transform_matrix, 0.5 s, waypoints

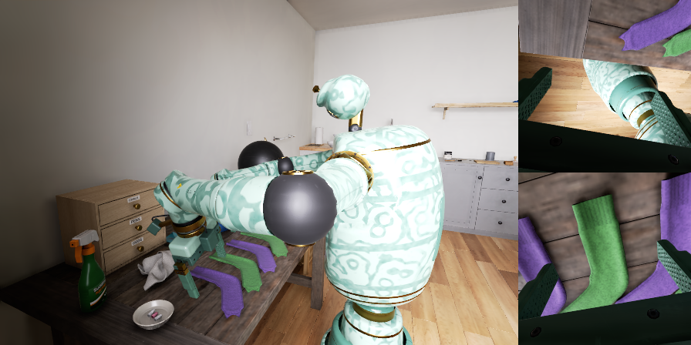R 533 20 98, 0 -1 -100, -2 -100 1, 110. L 343 396 193, -8 -31 -95, 2 -95 31, 110. Base. Camera -12 884 539, 41 -89 -19, -91 -42 0
right matrix: 1.000 -0.018 -0.003 0.533 -0.018 -1.000 -0.014 0.020 -0.003 0.014 -1.000 0.098; gripper: 0.110
left matrix: 0.997 0.024 -0.077 0.343 -0.002 -0.950 -0.314 0.396 -0.080 0.313 -0.946 0.193; gripper: 0.110
base: 0.000 0.000 0.000

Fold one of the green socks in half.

right matrix: 1.000 -0.018 -0.004 0.533 -0.018 -1.000 -0.015 0.020 -0.004 0.015 -1.000 0.098
left matrix: 0.893 -0.415 -0.175 0.365 -0.449 -0.855 -0.260 0.230 -0.041 0.311 -0.950 0.116
